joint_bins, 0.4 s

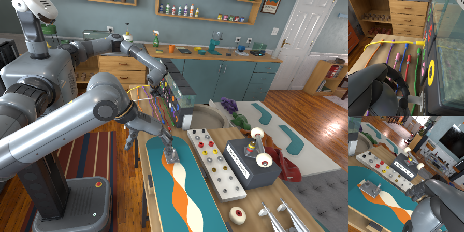R joints -20 84 49 107 -91 83 -172, 445 -420 1174, 0 0 -100, 100 0 0, 96, tips 17 -13 122, 29 106 123, 6 107 125, -18 107 121. L joints 87 60 -90 89 -109 91 4, 607 243 975, 57 3 -82, 49 -81 32, 0, tips 15 -38 106, 25 -54 110, 6 -45 64, -13 -42 57. Torso joints 666. Base. Camera 394 -825 1570, 24 79 -56, 97 -21 12

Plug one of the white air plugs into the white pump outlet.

128 128 128 128 128 128 128 255 128 128 128 128 128 128 128 128 128 128 128 128 128 128 128 128 128 128 128 0 128 128 128 128 129 128 128 128 128 128 127 127 128 128 128 128
